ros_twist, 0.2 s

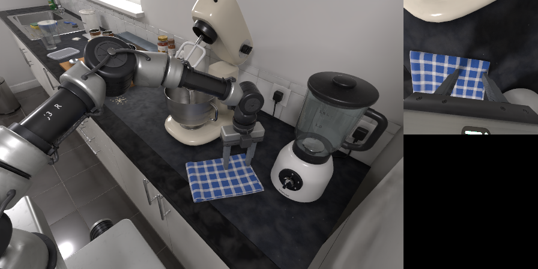R 635 -40 926, 0 -1 -100, 85 -52 1, 71. Camera 183 -325 1521, 52 54 -66, 73 -68 1

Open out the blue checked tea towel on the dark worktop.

twist: {linear: {x: 0.049, y: 0.066, z: -0.004}, angular: {x: 0.02, y: 0.01, z: 0.54}}
gripper: {position: 0.068}
